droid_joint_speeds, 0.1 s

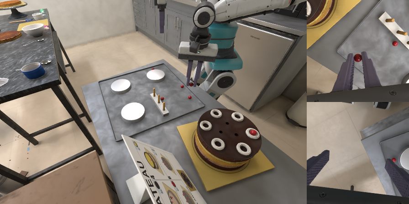R joints 95 16 -79 105 -82 100 -90, 373 -15 218, 0 0 -100, 0 100 0, 128. L joints 51 123 -61 130 -77 73 90, 226 478 153, 0 0 -100, 98 -18 0, 18. Torso joints 354. Base. Camera 332 985 545, 9 -70 -71, -100 -8 -5

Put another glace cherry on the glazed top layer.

[-0.02, 0.00, -0.01, 0.00, -0.02, -0.01, -0.01, 0.00, 0.29, 0.28, -0.51, -0.52, 0.08, 0.00, -0.92, 0.87, 0.008, 0.000, 0.000, 0.00]
